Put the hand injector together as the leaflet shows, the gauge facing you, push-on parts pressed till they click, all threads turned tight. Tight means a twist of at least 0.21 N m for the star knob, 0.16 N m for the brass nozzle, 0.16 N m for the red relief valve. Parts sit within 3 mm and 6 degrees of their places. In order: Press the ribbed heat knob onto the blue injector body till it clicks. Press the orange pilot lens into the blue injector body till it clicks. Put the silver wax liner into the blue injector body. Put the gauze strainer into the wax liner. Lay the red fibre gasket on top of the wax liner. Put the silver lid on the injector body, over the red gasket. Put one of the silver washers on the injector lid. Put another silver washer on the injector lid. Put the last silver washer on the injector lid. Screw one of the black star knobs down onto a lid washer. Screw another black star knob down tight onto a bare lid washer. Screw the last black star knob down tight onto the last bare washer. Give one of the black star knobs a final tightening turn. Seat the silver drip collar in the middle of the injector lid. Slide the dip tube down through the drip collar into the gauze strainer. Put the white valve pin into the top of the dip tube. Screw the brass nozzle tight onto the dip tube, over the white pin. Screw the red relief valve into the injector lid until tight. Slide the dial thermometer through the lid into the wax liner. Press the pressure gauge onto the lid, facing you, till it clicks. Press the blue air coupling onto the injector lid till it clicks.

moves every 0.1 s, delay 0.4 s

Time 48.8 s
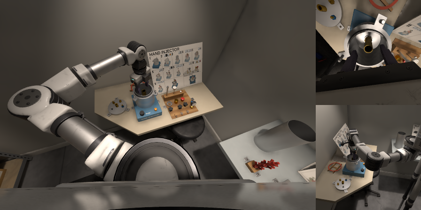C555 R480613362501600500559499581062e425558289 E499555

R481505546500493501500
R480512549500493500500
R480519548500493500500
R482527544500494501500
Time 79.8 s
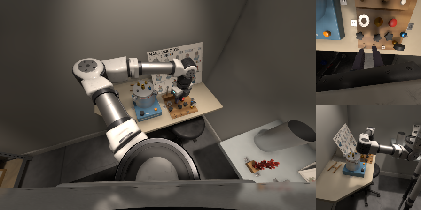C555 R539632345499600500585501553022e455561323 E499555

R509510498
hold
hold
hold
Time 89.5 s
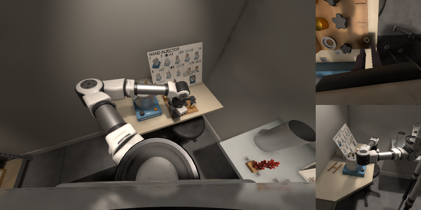C555 R530648331500600500551499414000e443575314 E499555

R499514500
R500517500
R501514501501500500500
R504508502
R506504503e507506505
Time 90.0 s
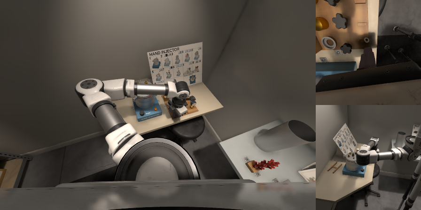C555 R530650331500600500551499414000e443576314 E499555

R508501504e507504506
R508500504e508504506
R507498504
R505496503
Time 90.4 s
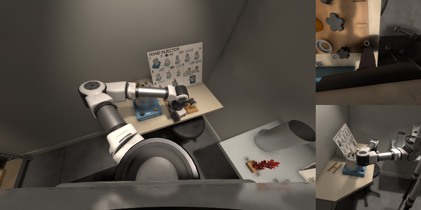C555 R531654332500600500551500414000e444579316 E499555

R504495502
hold
hold
hold
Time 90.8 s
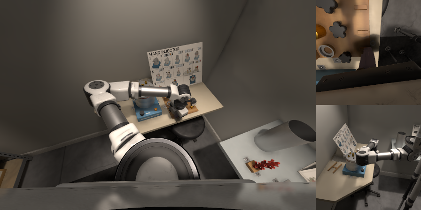C555 R534653334500600500551500414000e447579318 E499555

R501489499500487500523
R502479497500472500500
R504479495500458500500
R505488495500450500500
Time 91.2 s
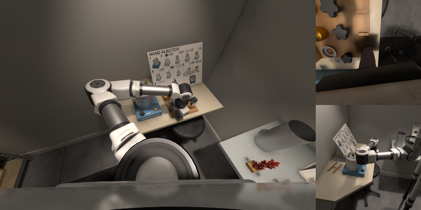C555 R535653334500600500551500414000e447579318 E499555

R506495494500445500500e504508503
R505499494500444500500
R505504494500447499500
R505507495500454499500
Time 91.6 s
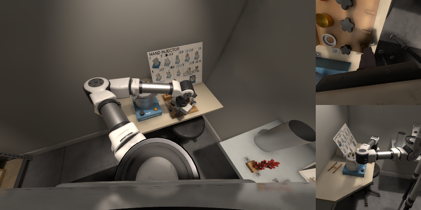C555 R536646332500600501587500450010e448577319 E499555

R503506497500471500500
R501502499500488500500
R500501500
hold
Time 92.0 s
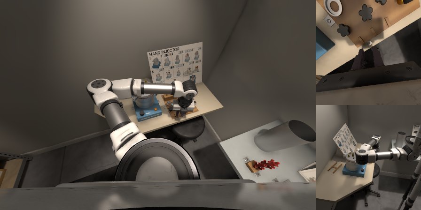C555 R538647330500600500598500521023e449581319 E499555

hold
R500501500
R500503500
R500505500
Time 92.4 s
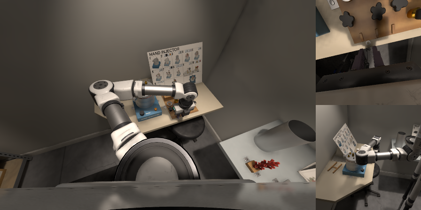C555 R539647330500600500595500531023e449582319 E499555

R500506500
R500506500
R500506500
R500506500
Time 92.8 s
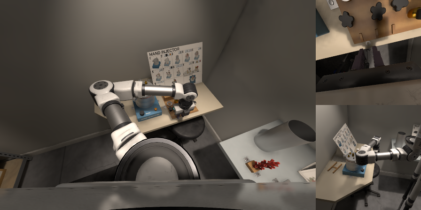C555 R539648330500600500595500531023e449582319 E499555

R500506500
R501506500
R501506500
R500506500
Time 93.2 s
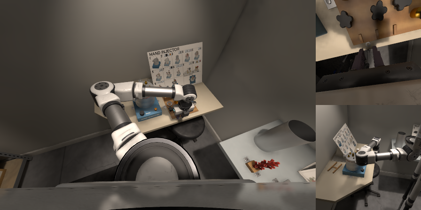C555 R539651330500600500595500531023e449583319 E499555

R500506500
R500506500
R500507500e501508499
R500507500e500507499
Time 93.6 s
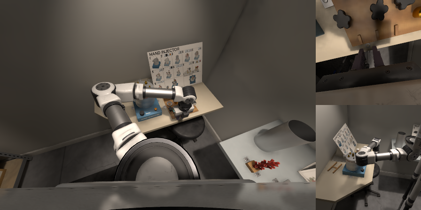C555 R539653330500600500595500531023e450585320 E499555

R500506500
R500505500
R500503500
R500502500
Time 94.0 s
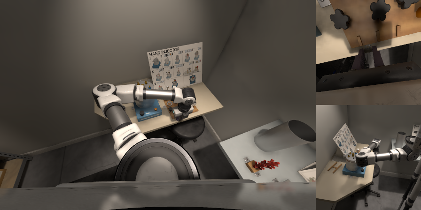C555 R539657330500600500595500531023e450587319 E499555

R500500500
hold
hold
hold
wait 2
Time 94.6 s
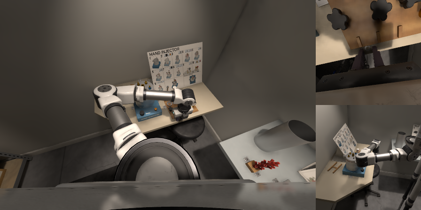C555 R539657330500600500595500531023e450587319 E499555

R500500500499500500477
hold
hold
hold
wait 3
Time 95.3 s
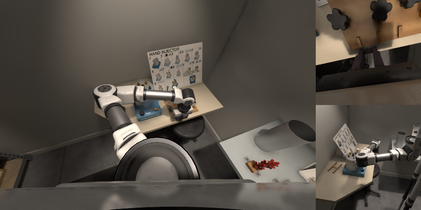C555 R539657330500600499595500531014e450587319 E499555

hold
R498483502500498500500
R496466506500494500500
R492455514501485500500
R487454521500476500500
R481456529500466500500
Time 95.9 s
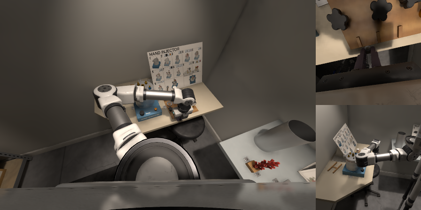C555 R538653330500600500595500532014e449586319 E499555

R476460535500459500500e489484491
R472465538500453500500
R469469539500449500500
R466471538500447500500
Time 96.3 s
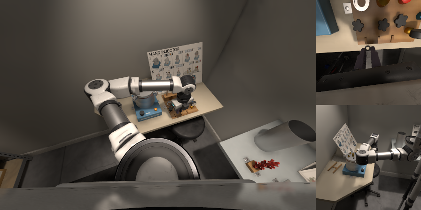C555 R534637338500600500581500559014e446577317 E499555

R464472537500447500500
R461472534500447500500
R460472532500446500500
R458472530500446501500
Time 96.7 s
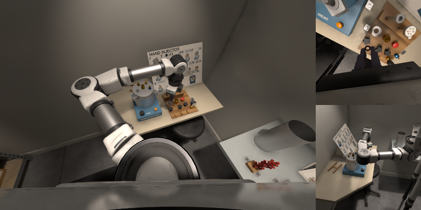C555 R521624353500600500524500597014e441571312 E499555

R456473528500446501500
R454474526501446501500e493485488
R453477524501446500500
R455485520500450500500
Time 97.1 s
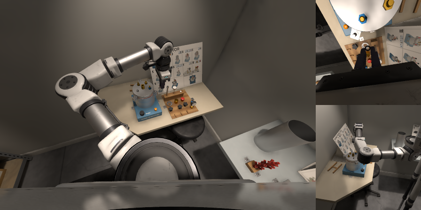C555 R502611368500600499443501582014e437563307 E499555

R459493516500456500500
R467504511500466501500
R475513508500475501500
R485521505500484500500
